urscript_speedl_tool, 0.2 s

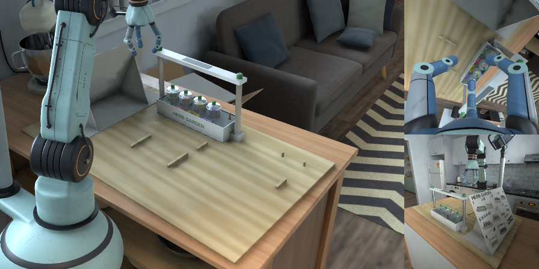R -199 586 1434, 1 100 2, 65 -2 76, 60, tips 0 -38 147, 33 19 147, -33 19 146. Base. Camera 889, 0 54 84, 100 0 0

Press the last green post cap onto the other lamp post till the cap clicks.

speedl(in_tool([-0.010, -0.022, -0.002, 0.00, 0.00, 0.00]), a=5)
rq_move(148)
set_thumb([0.000, 0.000, 0.000])
set_index([0.000, 0.000, 0.000])
set_middle([0.000, 0.000, 0.000])
set_base([0.000, 0.000, 0.00])
